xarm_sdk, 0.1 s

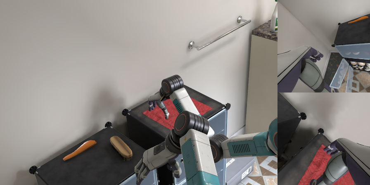R 542 -629 49, -6 -5 -100, 73 -69 -1, 88, tips 16 -5 122, 21 98 121, 4 98 123, -13 99 120, -28 97 101. L 519 -33 249, 0 0 -100, -100 0 0, 93, tips 15 10 122, 21 -103 119, 4 -105 123, -13 -106 119, -28 -102 98. Camera 446 761 1057, 11 -84 -54, -99 -6 -10
right.set_servo_cartesian([541.6, -629.4, 48.7, -179.6, 4.6, 46.8])
right.set_gripper_position(805)
right.move_thumb(16.3, -4.8, 121.9)
right.move_index(20.9, 98.3, 120.7)
right.move_middle(3.9, 98.3, 122.9)
right.move_ring(-12.7, 99.0, 119.8)
right.move_little(-28.2, 96.9, 101.0)
left.set_servo_cartesian([519.5, -32.7, 248.7, 180.0, 0.0, -90.0])
left.set_gripper_position(850)
left.move_thumb(15.0, 9.7, 122.0)
left.move_index(21.2, -103.4, 119.0)
left.move_middle(4.0, -105.0, 122.9)
left.move_ring(-12.5, -105.6, 119.4)
left.move_little(-28.4, -101.5, 98.4)

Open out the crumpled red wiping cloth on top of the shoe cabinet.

right.set_servo_cartesian([558.2, -654.9, 51.1, -179.6, 0.4, 54.1])
right.set_gripper_position(721)
right.move_thumb(14.8, -0.1, 121.9)
right.move_index(20.9, 91.6, 122.2)
right.move_middle(3.9, 91.2, 122.9)
right.move_ring(-12.7, 93.5, 119.9)
right.move_little(-28.2, 91.3, 103.5)
left.set_servo_cartesian([519.5, -32.9, 248.3, 179.9, 0.0, -90.0])
